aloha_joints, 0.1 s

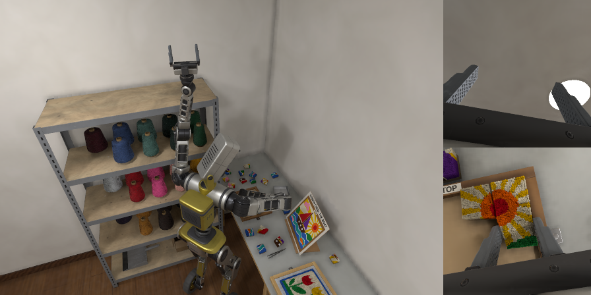R joints 70 35 -108 124 -141 100 132, 360 -172 31, 39 -36 -85, -60 -80 6, 47. L joints 165 2 -51 24 121 15 72, 111 142 1155, -8 -5 100, -58 81 -1, 110. Torso joints 424. Base. Camera -815 -720 1473, 66 48 -58, 57 -82 -3
[2.873, 0.041, -0.889, 0.426, 2.108, 0.253, 1.258, 1.00, 1.230, 0.607, -1.880, 2.164, -2.462, 1.753, 2.305, 0.43, 0.424, 0.000, 0.000, 0.000]

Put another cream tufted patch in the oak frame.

[2.873, 0.041, -0.890, 0.426, 2.107, 0.253, 1.260, 1.00, 1.230, 0.605, -1.878, 2.161, -2.456, 1.753, 2.300, 0.39, 0.424, 0.000, 0.000, 0.000]
